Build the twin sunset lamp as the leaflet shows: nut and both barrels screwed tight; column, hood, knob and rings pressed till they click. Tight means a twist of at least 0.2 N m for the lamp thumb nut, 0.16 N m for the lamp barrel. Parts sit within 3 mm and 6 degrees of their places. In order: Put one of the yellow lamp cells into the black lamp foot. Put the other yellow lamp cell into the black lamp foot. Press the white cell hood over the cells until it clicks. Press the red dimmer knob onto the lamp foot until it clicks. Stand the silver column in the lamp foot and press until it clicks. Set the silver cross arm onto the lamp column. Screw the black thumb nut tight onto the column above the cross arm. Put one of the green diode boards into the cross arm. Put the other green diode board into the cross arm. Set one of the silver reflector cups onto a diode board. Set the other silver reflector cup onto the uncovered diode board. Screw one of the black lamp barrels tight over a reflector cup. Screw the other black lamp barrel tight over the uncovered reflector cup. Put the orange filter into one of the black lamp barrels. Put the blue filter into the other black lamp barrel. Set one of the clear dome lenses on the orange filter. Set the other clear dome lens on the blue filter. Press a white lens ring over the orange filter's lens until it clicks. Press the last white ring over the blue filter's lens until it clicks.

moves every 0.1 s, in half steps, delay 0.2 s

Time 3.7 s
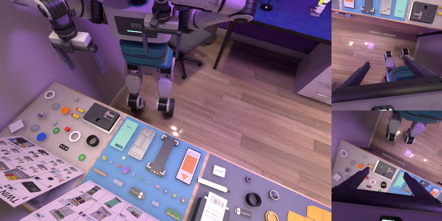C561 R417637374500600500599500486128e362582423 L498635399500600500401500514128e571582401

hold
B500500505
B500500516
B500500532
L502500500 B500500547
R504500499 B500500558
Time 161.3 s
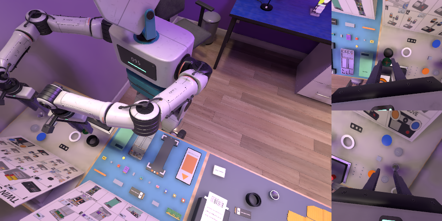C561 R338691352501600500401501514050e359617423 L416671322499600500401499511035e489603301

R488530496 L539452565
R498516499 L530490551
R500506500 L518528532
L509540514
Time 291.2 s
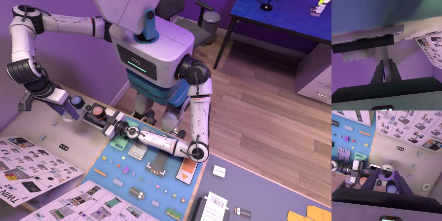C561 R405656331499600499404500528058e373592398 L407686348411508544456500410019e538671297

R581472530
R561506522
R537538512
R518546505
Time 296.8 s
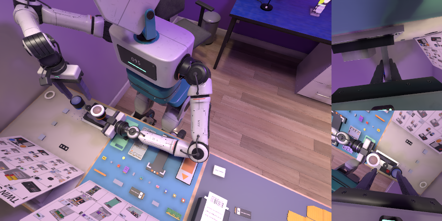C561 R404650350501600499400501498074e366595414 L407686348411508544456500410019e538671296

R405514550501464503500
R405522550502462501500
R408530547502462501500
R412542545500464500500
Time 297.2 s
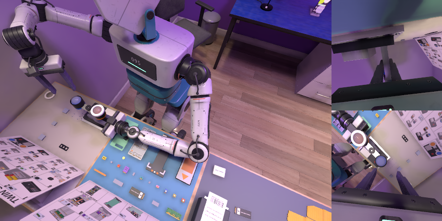C561 R383653360501600500404500471074e362604430 L407686348411508544456500410019e538671296

R416550545499464502500
R420558542501464503500
R421562540501462503500
R422566538502462501500
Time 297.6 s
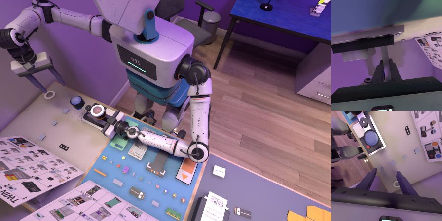C561 R363666371500600500418500443074e361613443 L407686348411508544456500410019e538671296

R424566539500464500500e508522538
R426568539499464502500e509520536
R426568539499464502500e508520529
R426570539499466502500e506516519
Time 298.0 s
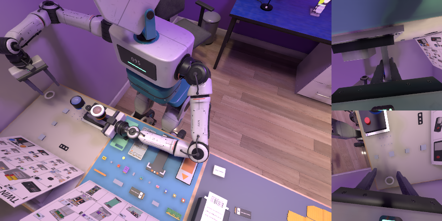C561 R348679378501600500434500425074e362619452 L407686348411508544456500410019e538670296

R430570536499468502500
R439566532501476503500
R451562524502486501500
R470550514499494502500
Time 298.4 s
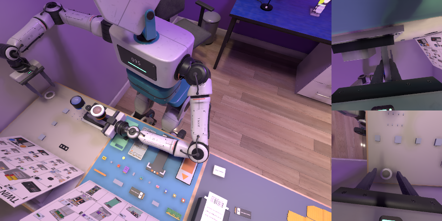C561 R333694386501600500453500412074e363622455 L407686348411508544456500410019e538671296

R488536505499498502500
R497518501
R501506498
hold
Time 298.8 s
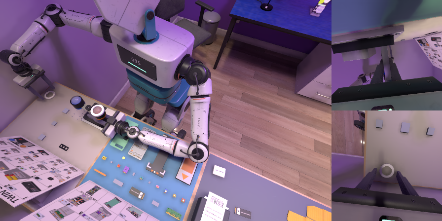C561 R329702388500600500456500410074e363624454 L407686348411508544456500410019e538671296

hold
hold
R500512500
R500522500
R500522500
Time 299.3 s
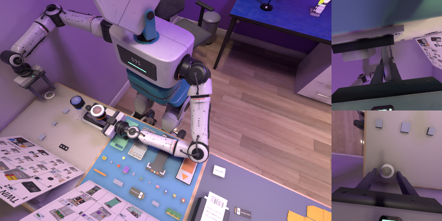C561 R329703388500600500456500410074e363624454 L407686348411508544456500410019e538671296

R500518500
R500512500
hold
hold
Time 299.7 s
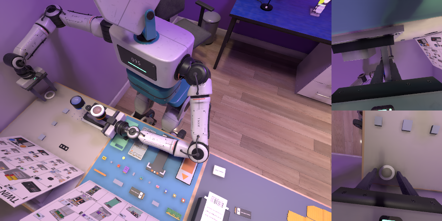C561 R329707388500600500456500410074e363625454 L407686348411508544456500410019e538671296

R498500499500500500473
hold
hold
hold
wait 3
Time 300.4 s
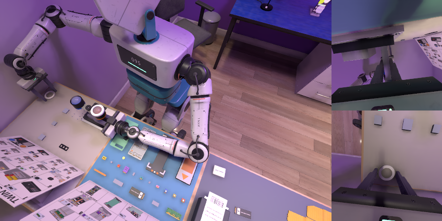C561 R329707388500600500456500410059e363625454 L407686348411508544456500410019e538671296

hold
R506478496
R515452492
R535434480
R557430468
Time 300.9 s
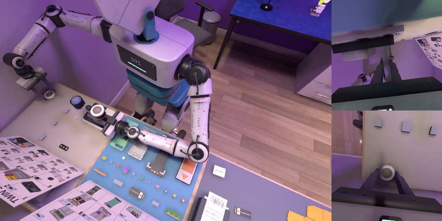C561 R331702387500600500456500410058e363624454 L407686348411508544456500410019e538671296

R568428463
R572428461
R573428459
R575428460e492472467
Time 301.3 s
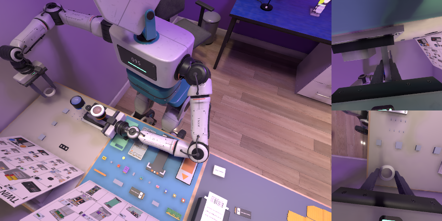C561 R347684379499600500456500410058e363621453 L407686348411508544456500410019e538671296

R575430460e492468462
R575430460e492470458
R575430460e494466454
R576432458e497460449
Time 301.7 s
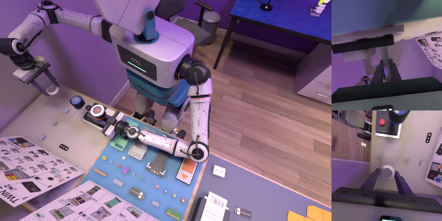C561 R363668370499600500456500410058e361615445 L407686348411508544456500410019e538671297

R577434456
R579438455
R585450454
R587468453
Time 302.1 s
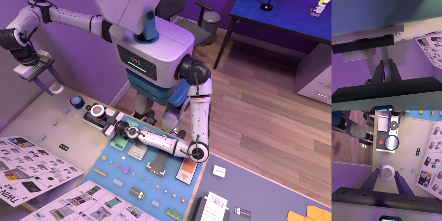C561 R381654361499600500455500410058e361606433 L407686348411508544456500410019e538671297

R579494455e511472440
R564516463e510484451
R538530479e503500472
R513532493
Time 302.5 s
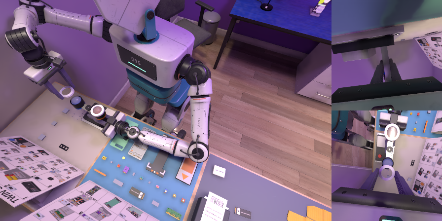C561 R396652353499600500455500410058e364600419 L407686348410508544456500410019e538671297

R501520498
hold
hold
hold
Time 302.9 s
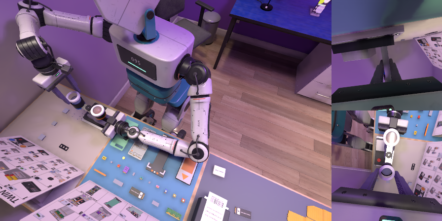C561 R398657352500600500456500410058e363601418 L407686348410508544456500410019e538671297

hold
R497512501497500496500
R497524501496500494500
R497526501497500492500
R500520500496500494500
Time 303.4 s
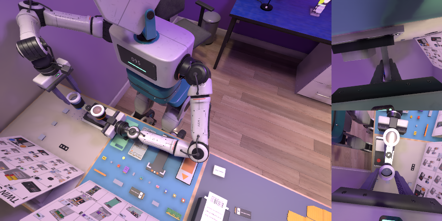C561 R397659352502600499456500410058e362603419 L407686348410508544456500410019e538671297

R500514500497500496500
R500508500
R501506498
R502504496
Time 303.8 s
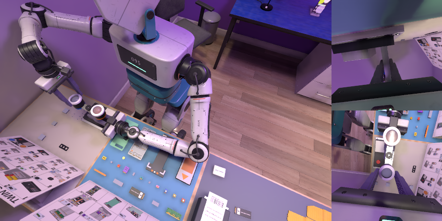C561 R397662352505600497456500410058e361606421 L407686348411508544456500410019e538671297

R504502497
hold
R501502498501500503500
R500504500504500506500
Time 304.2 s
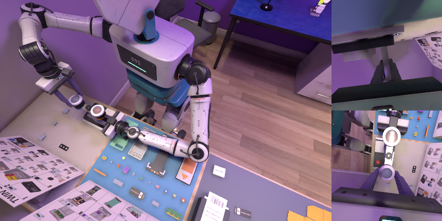C561 R398663352505600497455500410058e362606421 L407686348410508544456500410019e538671297

R500504500504500506500
R497504501503500504500
R497504501501500503500
hold
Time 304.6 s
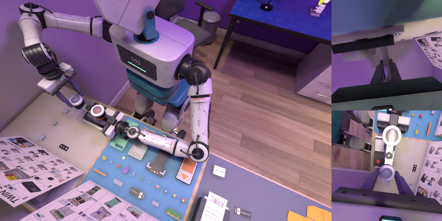C561 R398664352501600500456500410058e362605418 L407686348410508544456500410019e538671297

R500500500
hold
R500502500
R500508500
R500514500
R500522500
R500528500
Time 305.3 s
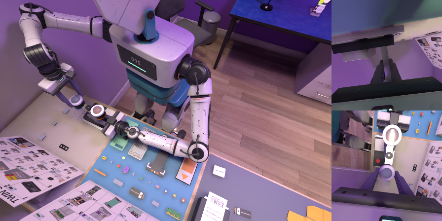C561 R398664352500600499455499410058e362605418 L407686348410508544456500410019e538671297

R500528500
hold
R500522500503500499500
hold
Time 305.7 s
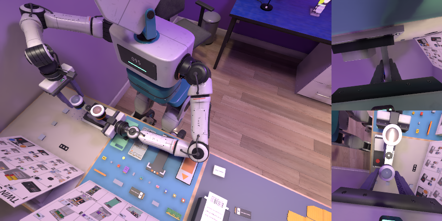C561 R398665352500600499456499410059e362605418 L407686348410508544456500410019e538671297

hold
R500514500
R500508500
R500504500
R500500500501500498510
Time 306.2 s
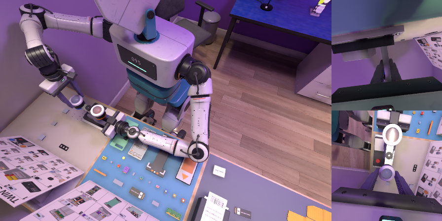C561 R398665352499600500456499410058e362605418 L407686348410508544456500410019e538671297

R500500500501500498509
hold
hold
L502510501499500497520
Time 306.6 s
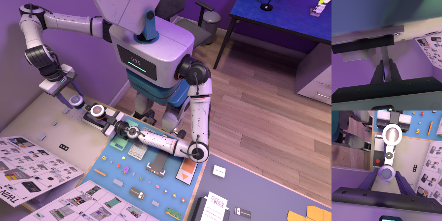C561 R398665352500600500456500410068e362605418 L407686348410508544456500410019e538671297

hold
hold
hold
L500504500
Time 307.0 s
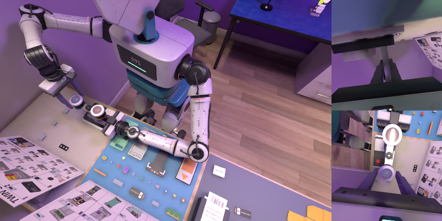C561 R398665352500600500456500410067e362605418 L407687348411509544456500410039e538671297

L500500500500500500500
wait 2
R500478500 L523498487
R496456503500500500503e506478505 L547496475
R485444517e504478522 L568494463
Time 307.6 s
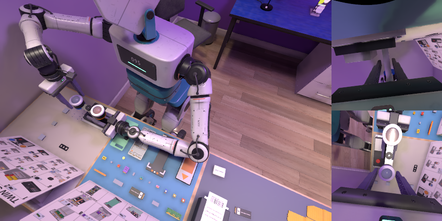C561 R398665352500600500456500410067e362605418 L407687348411509544456500410039e540670297

R470450536500500500510e499490542 L580490453499500497503
R454480555e493510566 L577490443493502487500
R445512564 L563490438486502475510
R451522556 L540492449484502469500e514372451
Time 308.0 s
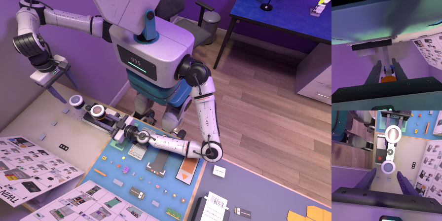C561 R391654359500600499456500410077e362603427 L425685337411514544456500410039e557662295

R464518540 L519494463486500470500e489382461
R473516531 L512498468486500470500e474386468
R473514531 L512498468486500470500e471390478
R467516537 L512496463483500467507e466382487
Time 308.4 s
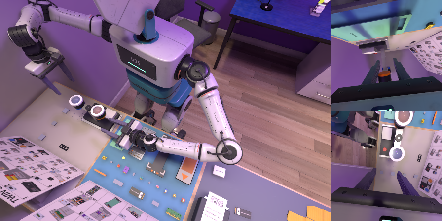C561 R383658368501600500456500410077e361609439 L431684329416534542456500410049e557636286

R460520547 L512494455479500458500e455378495
R455524553 L511492443476500451507e446382504
R452526563 L512488432472500445500e432386514
R449530573 L515484422468500439507
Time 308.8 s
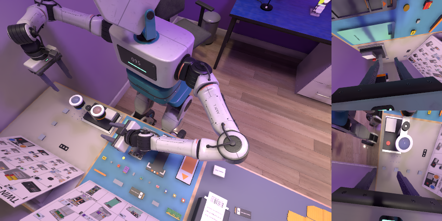C561 R374662378501600500456500410077e363614450 L434683318432565534456500410063e549611284

R450532580 L518480421466500435500
R453530582 L518474421466500435506
R462528577 L519474424468500439500
R471524569 L518474430472500445503
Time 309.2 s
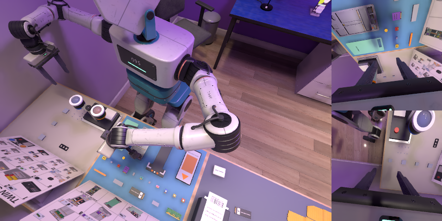C561 R363669395501600500456500410077e369623467 L438679301471595514456500410076e530591290

R478518552 L511478447482500461500
R487512534 L505484464491502482500
R494506517 L503494481496502494500
L501498494
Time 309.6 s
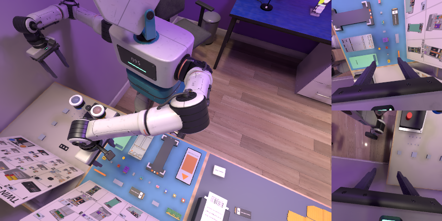C561 R358673407501600500456500410077e375628477 L441674289499600501456500410079e514586296

hold
R500500500
hold
hold
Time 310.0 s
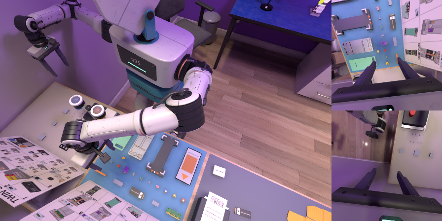C561 R357673408500600500456500410077e375628477 L442673288500600500456500410079e514586296

hold
hold
hold
hold
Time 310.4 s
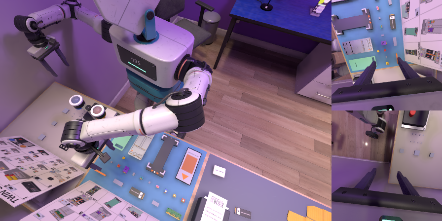C561 R358673408500600500456500410077e375628477 L441673288500600500456500410079e514586296

hold
hold
hold
hold
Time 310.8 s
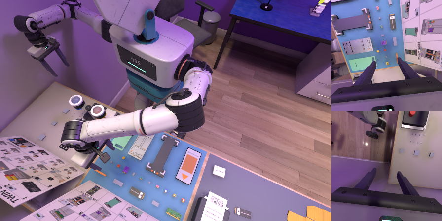C561 R358673408500600500456500410077e375628477 L441673288500600500456500410079e514586296

done
